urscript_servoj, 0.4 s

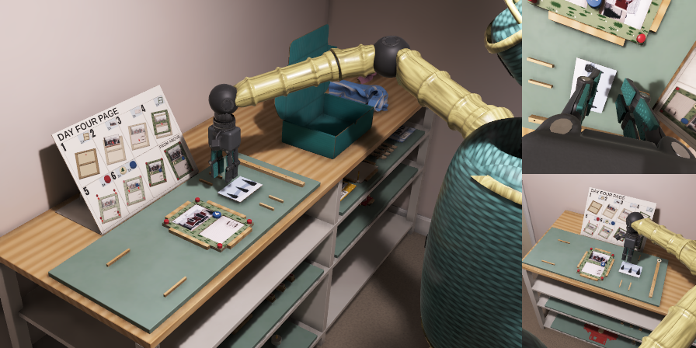R joints 102 32 68 83 103 76 -43, 861 -148 92, 0 1 -100, 100 0 0, 37. Torso joints 596. Camera -68 1143 1044, 45 -73 -52, -84 -54 3
servoj([1.7883, 0.5644, 1.1864, 1.4560, 1.7992, 1.3284, -0.7419])
rq_move(171)
set_torso([0.596])

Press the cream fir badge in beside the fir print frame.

servoj([1.7722, 0.6132, 1.1778, 1.3131, 1.8151, 1.3480, -0.9207])
